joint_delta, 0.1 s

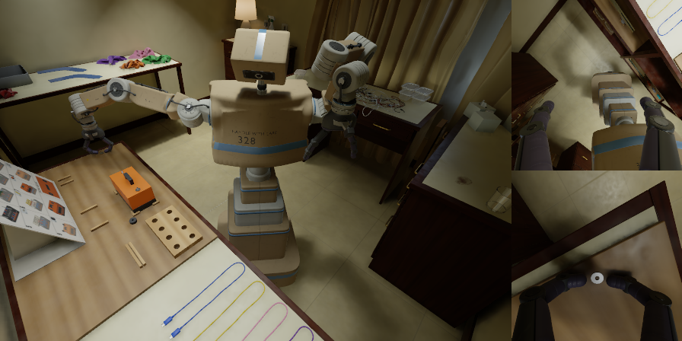R joints 55 117 -116 47 -47 51 -63, -114 -777 810, 0 0 -100, -17 99 0, 26, tips 0 -22 130, 0 21 130. L joints 159 2 -132 77 -84 71 -129, 371 173 1113, 0 0 -100, 0 -100 0, 126, tips 0 75 146, 0 -74 147. Torso joints 382. Base. Camera 965 -116 1556, -77 8 -64, 9 100 2

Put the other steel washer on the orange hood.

R501500499500500499500494t500506500i500495500 L500499500500500500500500 B500500500
